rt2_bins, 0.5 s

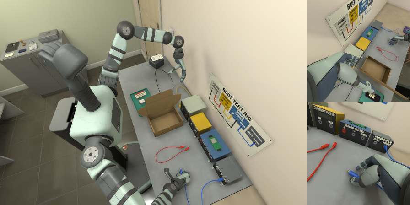R 441 -225 20, -4 49 -87, 100 6 -1, 14, tips 12 21 104, 13 58 105, 5 37 62, -9 34 55. L 473 250 372, -61 -42 -67, -79 23 57, 81, tips 13 10 103, 18 -89 104, 3 -89 105, -11 -90 102. Base. Camera 351 -406 1034, -3 59 -81, 99 -8 -10

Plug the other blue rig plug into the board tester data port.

0 128 128 123 128 128 128 211 128 128 128 128 128 128 128 128 128 128 128 128 128 128 128 128 128 128 0 128 128 128 128 128 128 128 128 128 128 128 128 128 128 128
